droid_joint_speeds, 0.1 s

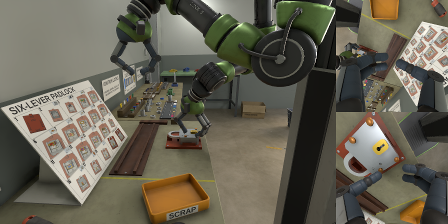R joints -44 -23 106 -40 -75 -97, 301 -105 57, 0 0 -100, -86 51 0, 40, tips 0 -29 130, 12 28 130, -12 28 131. L joints -31 4 123 -30 -98 -142, 456 58 305, 0 0 -100, 95 33 0, 15, tips 0 17 129, 12 -15 131, -12 -15 131. Torso joints 829. Base. Camera 330 602 372, 8 -95 -30, -100 -8 -2

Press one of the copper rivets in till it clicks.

[-0.02, 0.02, -0.15, -0.03, 0.09, 0.10, 0.68, 0.000, 0.000, 0.000, 0.000, 0.000, 0.000, 0.000, 0.000, 0.000, 0.00, 0.00, 0.00, 0.00, 0.00, 0.00, 0.88, 0.000, 0.000, 0.000, 0.000, 0.000, 0.000, 0.000, 0.000, 0.000, 0.000, 0.000, 0.000, 0.00]
